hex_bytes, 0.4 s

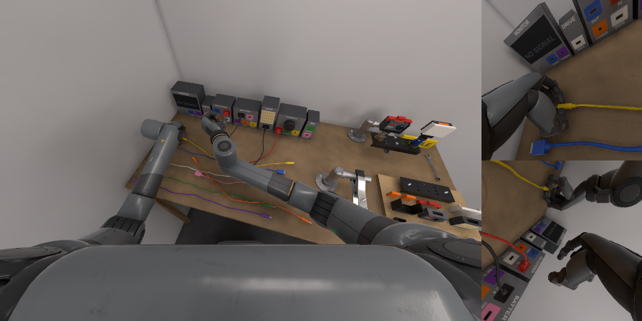R -93 467 507, 29 13 95, -95 -2 30, 13, tips 25 25 124, 26 75 125, 6 35 77, -12 33 68. L -293 622 517, 3 100 6, 2 6 -100, 1, tips 17 -32 107, 25 -56 109, 6 -44 75, -13 -41 66. Base. Head 0 58. Camera 1441, 0 85 53, 100 0 0

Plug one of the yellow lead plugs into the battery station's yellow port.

800800800800800800DCB800800800800800800800800800800800800800800800800800800FFF8047E27FB8008127FD8008027DF8017FE7BF800800800800800
